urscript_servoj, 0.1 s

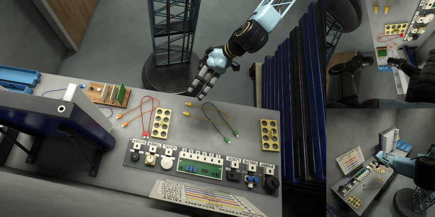R joints -70 72 -74 123 51 51 -7, 544 1 365, -11 -51 -86, 91 -40 12, 34, tips 0 -30 158, 30 124 157, 0 27 160, -30 124 157. Torso joints 713. Base. Camera 993 -209 1140, -36 3 -93, 15 99 -3
servoj([-1.2228, 1.2538, -1.2895, 2.1518, 0.8895, 0.8965, -0.1186])
rq_move(199)
set_thumb([0.000, -0.030, 0.158])
set_index([0.030, 0.124, 0.157])
set_middle([0.000, 0.027, 0.160])
set_ring([-0.030, 0.124, 0.157])
set_torso([0.713])
set_base([0.000, 0.000, 0.0000])

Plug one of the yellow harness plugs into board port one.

servoj([-1.2257, 1.2475, -1.2957, 2.1529, 0.8826, 0.8983, -0.1179])
set_index([0.030, 0.125, 0.157])
set_ring([-0.030, 0.125, 0.157])
set_torso([0.691])
set_base([0.000, 0.000, -0.0001])
